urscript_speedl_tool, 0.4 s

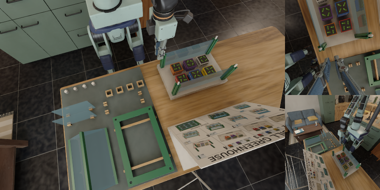R 51 476 385, 1 100 0, 30 -1 -95, 16. Base. Camera 673, -4 93 37, 100 4 0

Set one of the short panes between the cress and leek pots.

speedl(in_tool([-0.228, 0.039, 0.007, 0.00, 0.00, 0.00]), a=5)
rq_move(225)
set_base([0.000, 0.000, 0.000])
